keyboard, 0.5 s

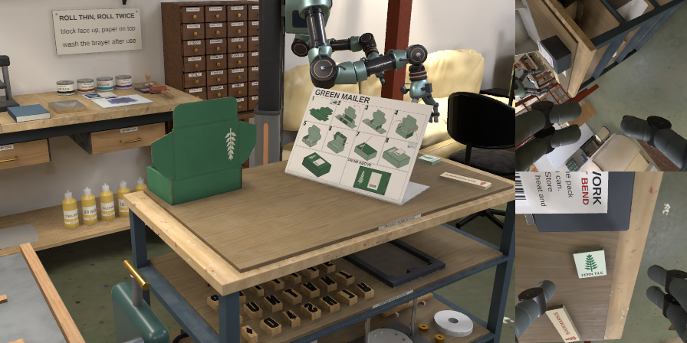R 586 491 1915, 19 97 -14, 77 -5 63, 91, tips 0 -55 146, 12 54 147, -12 54 147. L 550 442 2469, 16 58 -80, 41 70 59, 34, tips 0 26 129, 12 -25 130, -12 -25 130. Base. Camera 636, 0 33 94, 100 0 0

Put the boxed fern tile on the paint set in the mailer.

R> a2 f27 s21 k1 q5 j2
